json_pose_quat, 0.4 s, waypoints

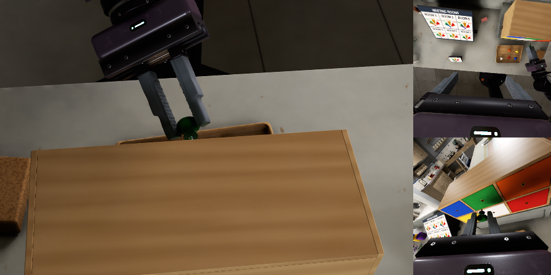R 568 -21 213, 83 31 -46, 7 -88 -48, 23. L 500 246 483, 0 0 -100, 0 -100 0, 110. Camera 1000 -68 754, -60 10 -79, 11 99 4
{"right": {"position": [0.568, -0.021, 0.213], "rotation": [0.232, -0.849, 0.087, -0.467], "gripper": 0.023}, "left": {"position": [0.500, 0.246, 0.483], "rotation": [0.000, 1.000, 0.000, -0.001], "gripper": 0.110}}

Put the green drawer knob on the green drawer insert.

{"right": {"position": [0.577, -0.023, 0.215], "rotation": [0.228, -0.842, 0.124, -0.473], "gripper": 0.000}, "left": {"position": [0.499, 0.246, 0.483], "rotation": [0.000, 1.000, 0.000, 0.000]}}
